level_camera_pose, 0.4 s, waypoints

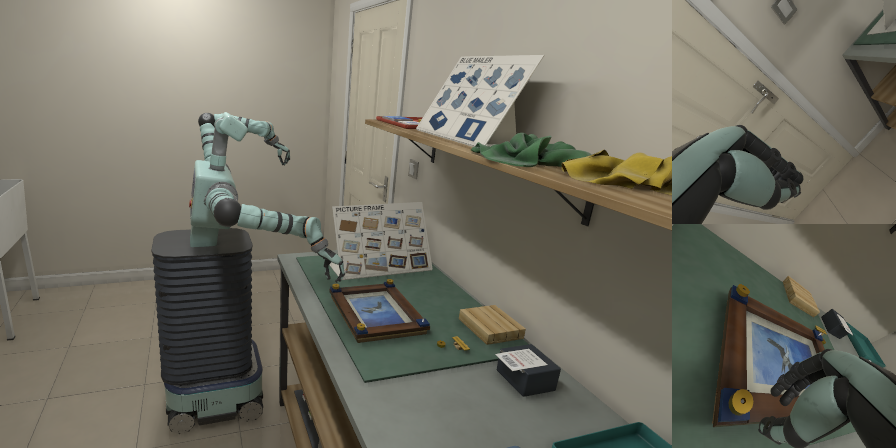R 27 702 1446, 0 100 0, 92 0 -40, 22, tips 13 22 105, 20 56 106, 6 57 105. L -253 479 2337, 1 100 0, -96 1 -27, 0, tips 12 -36 104, 20 -41 105, 6 -43 105. Base. Camera 1635, 2 33 95, 100 -5 0
R507675611500600500592500460022t500500500i500500500m500500500 L437620834501600500404501473000t500500500i500500500m500500500 B500500500

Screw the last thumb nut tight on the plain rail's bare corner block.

R507675612500600500592500460022m500499500 L437620835501600500404501473000t500497499i499502500m500502499 B498489505
